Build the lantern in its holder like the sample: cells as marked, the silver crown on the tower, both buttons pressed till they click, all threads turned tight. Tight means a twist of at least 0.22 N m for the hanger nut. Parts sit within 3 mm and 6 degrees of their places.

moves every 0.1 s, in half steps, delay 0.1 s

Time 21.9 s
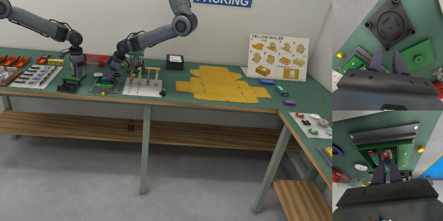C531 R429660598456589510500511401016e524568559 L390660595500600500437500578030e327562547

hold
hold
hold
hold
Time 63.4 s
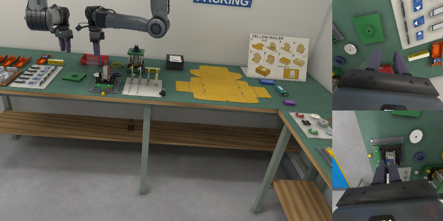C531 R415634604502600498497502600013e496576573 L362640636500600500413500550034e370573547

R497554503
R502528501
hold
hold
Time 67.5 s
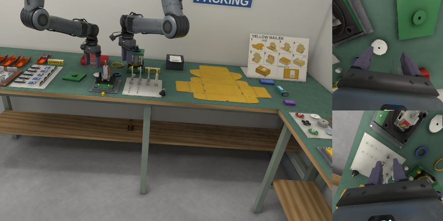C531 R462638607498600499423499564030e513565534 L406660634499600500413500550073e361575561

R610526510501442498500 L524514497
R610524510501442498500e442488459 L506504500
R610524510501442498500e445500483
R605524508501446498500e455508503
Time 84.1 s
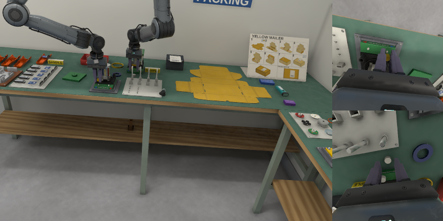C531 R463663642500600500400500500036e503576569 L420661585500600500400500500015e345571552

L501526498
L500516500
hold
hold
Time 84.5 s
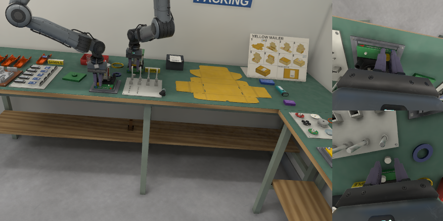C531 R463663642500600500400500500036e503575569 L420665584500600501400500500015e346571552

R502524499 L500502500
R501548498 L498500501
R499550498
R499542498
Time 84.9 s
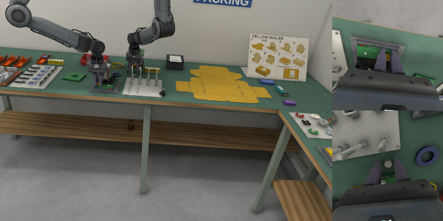C531 R464671642500600500400500500036e503576572 L420665584500600500400500500015e346571551

R500524500
R500506500500500500464 L500500500500500500510
R498500501
hold
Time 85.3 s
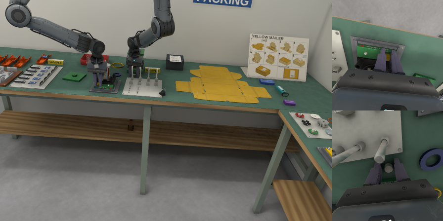C531 R464674642500600500400500500036e503576574 L420665584500600500400500500017e346571551

hold
hold
hold
R500494500 L499494498
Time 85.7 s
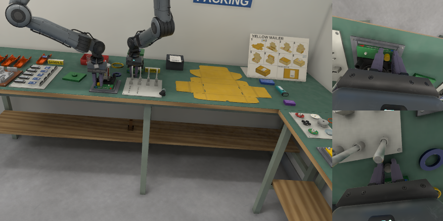C531 R464674642500600500400500500021e503576574 L420665584500600500400500500025e346571551

R500470500 L500470492
R500442500 L496442489
R498416499 L480428502
R498402494 L459428523498500501540
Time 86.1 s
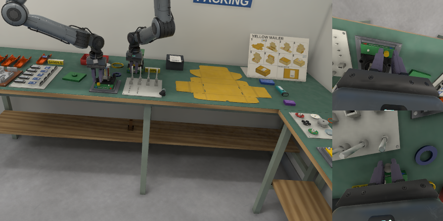C531 R463662642500600500400500500021e503575568 L419654583500600500400500500025e340570553

R499408469500500500500 L435452549498500501540
R500426439 L422480568500500500540
R496460411 L419494577500500500540
R492490398 L426496587500500500540
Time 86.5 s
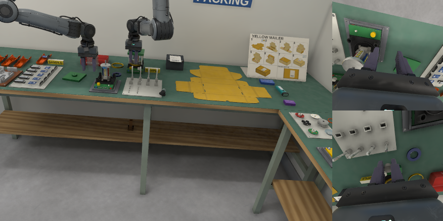C531 R463646629500600500400500500021e503573552 L403648597501600500400501500060e337565542

R482506395 L437496596501500502530
R470510396 L448496604
R456510403 L460494610
R445508408 L478494611
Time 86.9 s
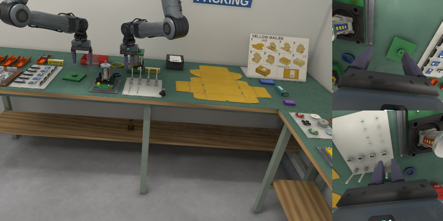C531 R456647606501600500400501500021e520568548 L391647619500600499400500500090e353569541

R433508416 L493492615
R424512423 L504492616
R423522432 L515494612
R430534442 L525496603
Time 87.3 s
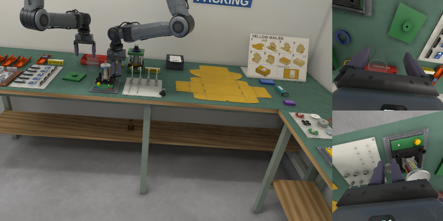C531 R441651590501600501400501500021e522570561 L392645645500600500400500500090e363576560

R455542463 L523498581
R480542483e478508511 L516502554
R496526493e491502505 L509502524
R499508498 L504500507
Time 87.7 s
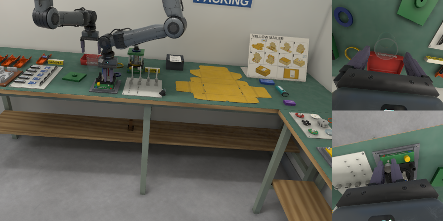C531 R434659585500600500400500500021e517572565 L396645657500600499400500500090e367576573

hold
hold
R500516500
R499532498
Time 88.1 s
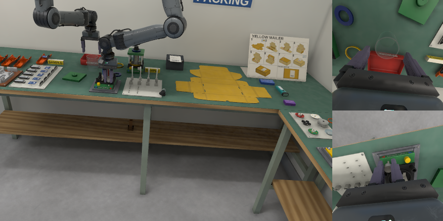C531 R435660584500600500400500500021e516572564 L396645658500600500400500500090e367576573

R498532499
R500526500
R500514500
hold
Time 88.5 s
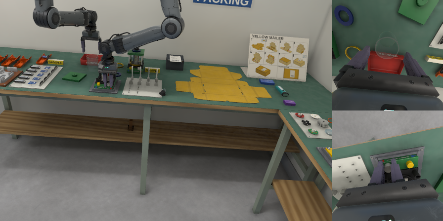C531 R434665584500600500400500500021e514573565 L396645658500600500400500500090e367576573

hold
R500502500 L500500500
R500496500500500500510
R500496500500500500509
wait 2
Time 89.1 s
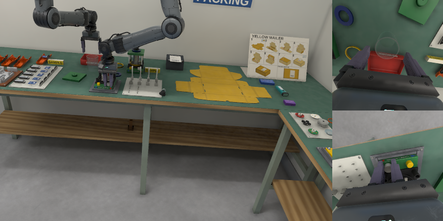C531 R434665584500600500400500500021e515573565 L396645657500600500400500500090e367576573

hold
hold
R500496500
R501482502
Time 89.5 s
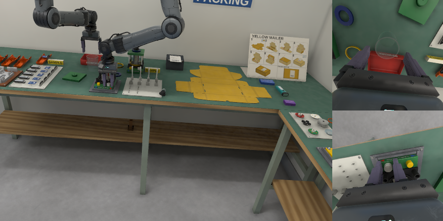C531 R434664584500600500400500500030e515573565 L396645658500600500400500500090e367576573

R501470504
R499478504
hold
hold
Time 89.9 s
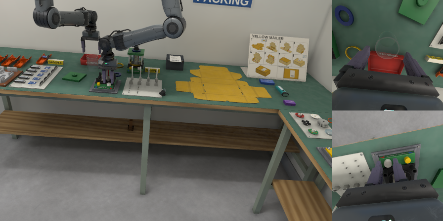C531 R434660585500600500400500500030e516572564 L396645658500600500400500500090e367576573

R502500499500500500470
hold
hold
hold
hold
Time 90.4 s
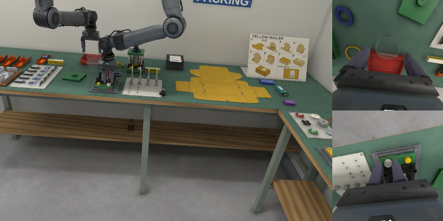C531 R434660585500600500400500500012e516572564 L396645658500600500400500500090e367576573

hold
R500502500
R498510501
R498518501
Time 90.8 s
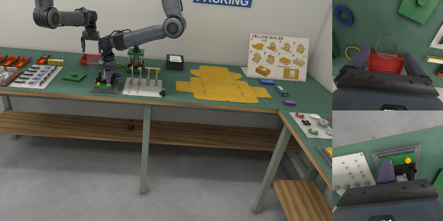C531 R434661585500600500400500500000e516572564 L396645658500600500400500500090e367576573

R500520500
R500518500
R502520499
hold
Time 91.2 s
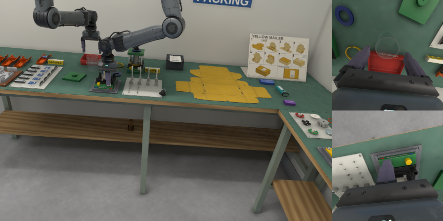C531 R434663585500600500400500500000e515572565 L396645657500600500400500500090e367576573

hold
L499524498
L501548498
L499552498
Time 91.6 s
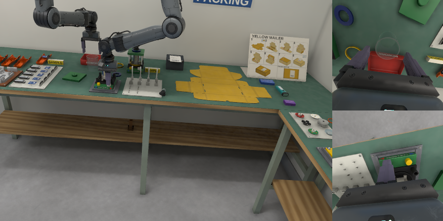C531 R434663585500600500400500500000e515572565 L396650657500600500400500500090e368576574

L498542501
L498522501
L500504500502500499478
hold
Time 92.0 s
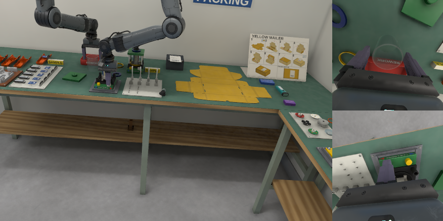C531 R434663585500600500400500500000e515572565 L396657657500600500400500500090e368576575

L498500499
hold
hold
hold
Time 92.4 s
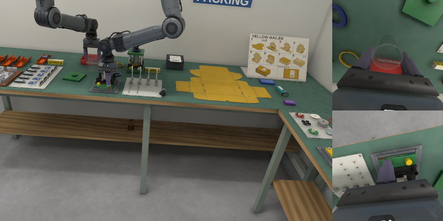C531 R434663585500600500400500500000e515572565 L396657657500600500400500500071e368576575

R500512500 L499496498
R500488492 L506472486
R507460489500500500530 L516446470
R536448510 L533434444
R568454538 L548428425
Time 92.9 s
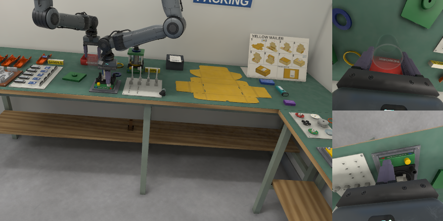C531 R435657584500600500400500500000e520571563 L399649652500600501400500500071e366576568

R583460554 L552428415
R585464560 L549428414
R586466562 L547428415
R590466562500500500500 L550428416e468494483
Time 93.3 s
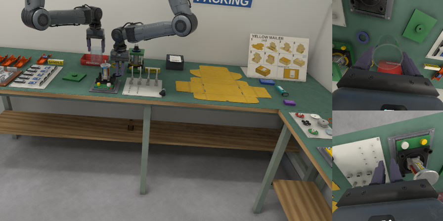C531 R454648596500600500400500500030e527565548 L410632634500600501400500500071e356575559

R589466565 L550428416e472496492
R586468562 L550428416e475496506
R569478548 L550432416e480498517
R547488532 L548444418e489500518
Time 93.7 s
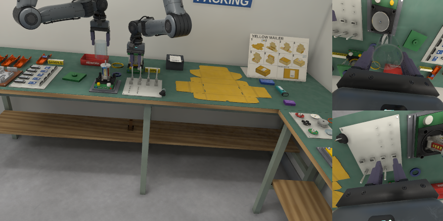C531 R473641608499600500400499499030e510564532 L421616615500600501400500500071e350574560

R524494518 L532488442e495500510
R507498508 L517528472e496498501
L507530489e498498499
hold
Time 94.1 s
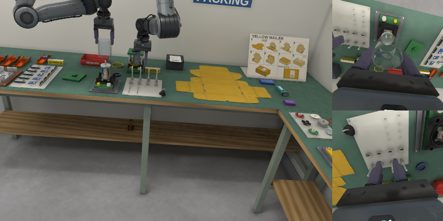C531 R477640611500600500400500500030e507565531 L427615604500600500400500500071e348574561

hold
hold
hold
hold
L500526500
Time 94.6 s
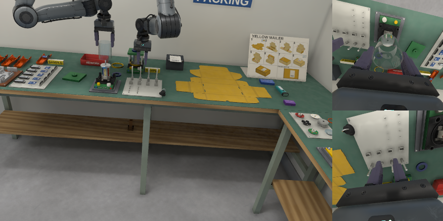C531 R477640612500600500400500500030e507565531 L427615604500600500400500500071e348574561

L499554498
L499572498
L500584500
L500586500
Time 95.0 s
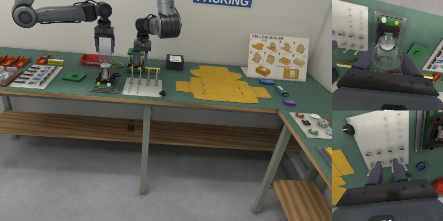C531 R477640612500600500400500500030e507565531 L427628604500600500400500500071e347573561

L500580500
L500558500
L500538500
L500526500
